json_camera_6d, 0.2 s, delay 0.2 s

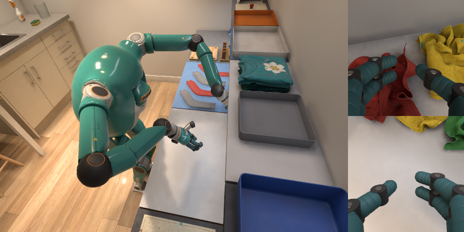R 106 121 918, 66 33 68, 38 64 -67, 24, tips 0 -21 145, 12 20 146, -12 20 147. L 397 26 1059, 71 68 16, -49 64 -59, 24, tips 0 21 145, 12 -20 147, -12 -20 146. Base. Camera 877, -7 -70 -71
{"right": {"position": [0.106, 0.121, 0.918], "rotation": [0.653, -0.699, -0.292, 0.379, 0.635, -0.673], "gripper": 0.024, "thumb": [0.000, -0.021, 0.145], "index": [0.012, 0.020, 0.146], "middle": [-0.012, 0.020, 0.147]}, "left": {"position": [0.397, 0.026, 1.059], "rotation": [0.504, -0.343, -0.793, -0.489, 0.643, -0.589], "gripper": 0.024, "thumb": [0.000, 0.021, 0.145], "index": [0.012, -0.020, 0.147], "middle": [-0.012, -0.020, 0.146]}, "base": [0.000, 0.000, 0.000]}

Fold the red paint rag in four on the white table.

{"right": {"position": [0.106, 0.122, 0.918], "rotation": [0.654, -0.698, -0.292, 0.379, 0.636, -0.672], "gripper": 0.024, "thumb": [0.000, -0.022, 0.145], "index": [0.012, 0.020, 0.146], "middle": [-0.012, 0.020, 0.147]}, "left": {"position": [0.400, 0.028, 1.060], "rotation": [0.504, -0.344, -0.792, -0.488, 0.643, -0.590], "gripper": 0.024, "thumb": [0.000, 0.022, 0.145], "index": [0.012, -0.020, 0.147], "middle": [-0.012, -0.020, 0.147]}, "base": [0.000, 0.000, 0.000]}
